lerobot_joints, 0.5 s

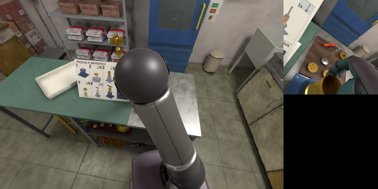R joints -46 31 -38 116 -16 8 52, 531 71 180, 0 1 -100, 94 -33 -1, 43, tips 16 16 124, 24 74 126, 7 74 125, -10 43 56, -22 42 50. Torso joints 791. Base. Head -6 52. Camera 17 146 810, 61 -7 -79, -10 -99 0
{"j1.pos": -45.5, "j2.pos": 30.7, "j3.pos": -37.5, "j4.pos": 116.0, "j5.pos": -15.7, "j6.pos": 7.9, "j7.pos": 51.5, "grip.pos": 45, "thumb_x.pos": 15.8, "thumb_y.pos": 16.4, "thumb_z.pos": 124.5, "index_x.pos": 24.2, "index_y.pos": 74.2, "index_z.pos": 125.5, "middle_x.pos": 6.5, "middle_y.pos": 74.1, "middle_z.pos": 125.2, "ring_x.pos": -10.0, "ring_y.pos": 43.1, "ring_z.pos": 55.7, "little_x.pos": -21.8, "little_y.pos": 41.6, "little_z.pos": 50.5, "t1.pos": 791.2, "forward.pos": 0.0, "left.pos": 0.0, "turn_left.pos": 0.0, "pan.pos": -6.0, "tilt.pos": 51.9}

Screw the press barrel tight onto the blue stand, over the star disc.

{"j1.pos": -59.4, "j2.pos": 52.3, "j3.pos": -55.1, "j4.pos": 93.9, "j5.pos": 4.9, "j6.pos": 56.8, "j7.pos": 96.8, "grip.pos": 29, "thumb_x.pos": 17.8, "thumb_y.pos": 40.5, "thumb_z.pos": 119.4, "index_x.pos": 22.6, "index_y.pos": 62.3, "index_z.pos": 123.3, "middle_x.pos": 6.2, "middle_y.pos": 62.8, "middle_z.pos": 122.1, "ring_x.pos": -10.3, "ring_y.pos": 42.6, "ring_z.pos": 55.9, "little_x.pos": -21.3, "little_y.pos": 41.2, "little_z.pos": 50.7, "t1.pos": 790.6, "forward.pos": -0.1, "left.pos": -0.1, "turn_left.pos": 0.0, "pan.pos": -6.0, "tilt.pos": 51.9}
